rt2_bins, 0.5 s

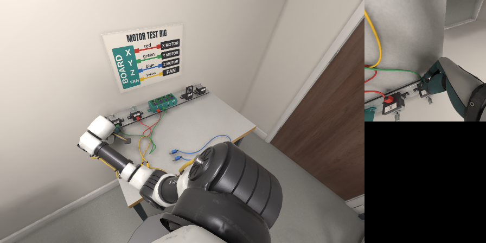R 567 -373 38, 38 -82 -43, 29 55 -79, 0, tips 16 34 125, 17 50 125, 7 43 68, -10 40 61, -21 40 55. Base. Head -62 45. Camera 46 -75 632, 31 -63 -71, -88 -47 3

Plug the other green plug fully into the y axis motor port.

0 131 127 129 128 128 128 255 129 138 124 131 118 123 128 129 124 128 129 125 127 129 126 128 128 128 128 128
